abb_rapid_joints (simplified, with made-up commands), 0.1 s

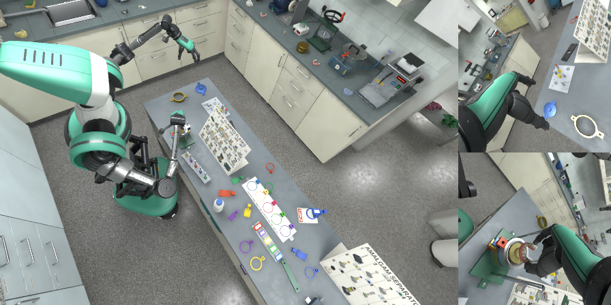R joints 50 29 -62 117 67 -69 -41, 352 68 150, 28 9 -96, -31 95 0, 30, tips 15 16 124, 16 77 125, 7 45 63, -10 43 56, -22 42 51. L joints 32 65 3 102 79 -90 -8, 467 400 326, 0 0 -100, -92 39 0, 94, tips 15 8 124, 23 -99 126, 7 -102 126, -10 -40 66, -22 -39 60. Torso joints 336. Base. Camera 351 -679 1214, 20 42 -88, 96 -25 10
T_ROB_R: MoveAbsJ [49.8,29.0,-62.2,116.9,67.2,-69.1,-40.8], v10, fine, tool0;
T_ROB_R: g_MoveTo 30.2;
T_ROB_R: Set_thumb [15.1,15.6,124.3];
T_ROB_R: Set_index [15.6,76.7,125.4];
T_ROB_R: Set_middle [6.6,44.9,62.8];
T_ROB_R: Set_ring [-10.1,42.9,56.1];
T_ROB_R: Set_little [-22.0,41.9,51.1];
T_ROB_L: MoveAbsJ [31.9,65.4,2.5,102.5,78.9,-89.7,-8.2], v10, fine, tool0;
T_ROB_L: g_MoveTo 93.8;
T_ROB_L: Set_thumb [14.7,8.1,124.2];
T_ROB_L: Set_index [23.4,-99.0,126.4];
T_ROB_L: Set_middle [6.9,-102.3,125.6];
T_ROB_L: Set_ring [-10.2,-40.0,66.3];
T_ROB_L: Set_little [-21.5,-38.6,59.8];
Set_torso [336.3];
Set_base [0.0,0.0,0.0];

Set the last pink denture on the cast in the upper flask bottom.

T_ROB_R: MoveAbsJ [48.5,29.6,-62.7,116.5,66.4,-67.6,-41.8], v100, fine, tool0;
T_ROB_R: g_MoveTo 15.1;
T_ROB_R: Set_thumb [16.2,33.0,122.0];
T_ROB_R: Set_index [17.2,58.7,122.2];
T_ROB_R: Set_middle [6.6,44.9,62.7];
T_ROB_R: Set_ring [-10.2,43.1,55.8];
T_ROB_R: Set_little [-21.6,41.9,51.2];
T_ROB_L: g_MoveTo 93.6;
T_ROB_L: Set_thumb [14.7,7.7,124.1];
T_ROB_L: Set_index [23.9,-101.9,125.5];
T_ROB_L: Set_middle [6.8,-102.4,125.6];
T_ROB_L: Set_ring [-10.2,-40.4,65.3];
T_ROB_L: Set_little [-21.3,-38.6,60.0];
Set_base [0.1,-0.1,0.0];
